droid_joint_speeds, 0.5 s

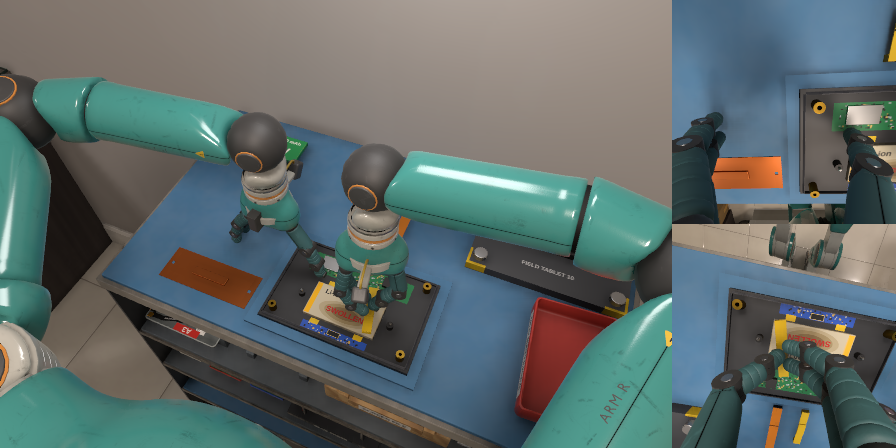R joints 134 52 -87 114 112 -81 -16, 401 -39 60, -7 -1 -100, -24 97 0, 0, tips 0 -7 145, 12 6 146, -12 6 147. L joints 123 66 -81 119 -80 85 -17, 445 131 34, 2 3 -100, -10 -99 -3, 126, tips 0 76 145, 12 -74 146, -12 -74 146. Torso joints 357. Base. Camera 64 -163 700, 55 27 -79, 41 -91 -4

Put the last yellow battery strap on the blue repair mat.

[0.01, 0.00, 0.01, -0.01, 0.02, -0.02, 0.00, 1.00, 0.000, 0.000, 0.000, 0.000, 0.000, 0.000, 0.000, 0.000, 0.000, 0.00, 0.00, 0.00, 0.00, 0.00, 0.00, 0.00, 0.07, 0.000, 0.000, 0.000, 0.000, 0.000, 0.000, 0.000, 0.000, 0.000, 0.000, 0.000, 0.000, 0.000]
